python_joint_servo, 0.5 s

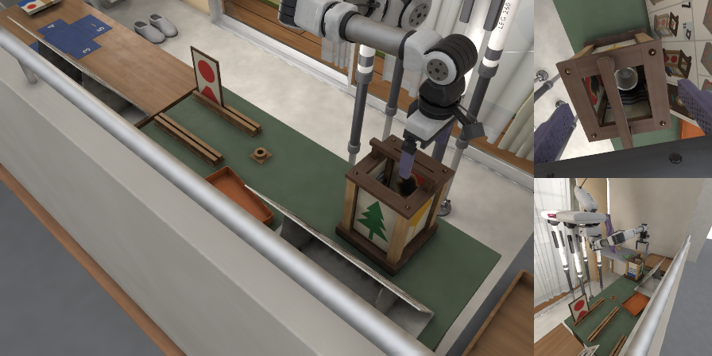R joints 19 111 -79 99 -67 97 0, 637 277 344, -1 0 -100, 99 -10 -1, 110. Torso joints 673. Base. Camera 1307 488 1060, -47 -44 -76, -64 76 -5
arm.servo_j([0.325, 1.935, -1.374, 1.726, -1.171, 1.694, -0.004])
arm.gripper.move(0.110)
torso.move(0.673)
base.move(0.000, 0.000, 0.000)

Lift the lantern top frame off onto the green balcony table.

arm.servo_j([0.462, 1.880, -1.388, 1.931, -1.212, 1.623, 0.041])
arm.gripper.move(0.045)
